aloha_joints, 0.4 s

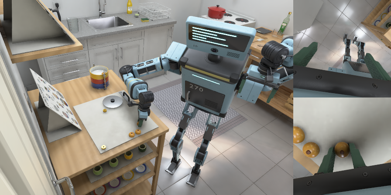R joints 82 53 -68 120 -115 99 113, 435 -269 23, 9 -12 -99, -79 -62 0, 34. L joints 18 140 40 105 147 -97 41, 341 266 435, 0 0 -100, 0 -100 0, 110. Torso joints 439. Base. Camera 1240 226 970, -69 -39 -62, -53 84 6
[0.312, 2.451, 0.692, 1.839, 2.562, -1.690, 0.707, 1.00, 1.423, 0.932, -1.188, 2.094, -2.015, 1.726, 1.971, 0.31, 0.439, 0.000, 0.000, 0.000]

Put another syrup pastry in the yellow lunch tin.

[0.313, 2.452, 0.693, 1.840, 2.563, -1.690, 0.708, 1.00, 1.467, 0.993, -1.128, 2.137, -1.924, 1.770, 1.948, 0.31, 0.439, 0.000, 0.000, 0.000]
